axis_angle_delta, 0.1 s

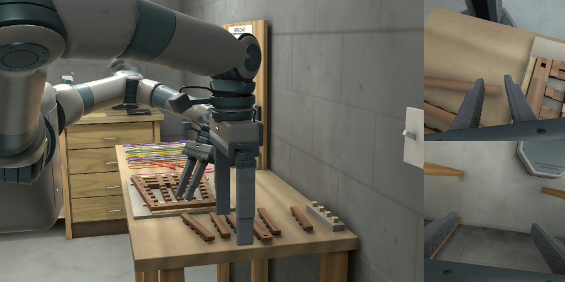R 429 -423 264, 0 0 -100, 0 100 0, 128. L 463 325 84, -45 -23 -87, -45 89 0, 35. Base. Camera 235 -1193 550, 20 96 -19, 98 -21 -1

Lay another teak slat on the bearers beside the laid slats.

right position: 0.0 0.0 0.0; rotation: -0.16 -0.99 -0.04 0.1
left position: 0.8 -4.8 -0.1; rotation: -0.02 0.01 1.00 19.5
base: 0.0 0.0 0.0
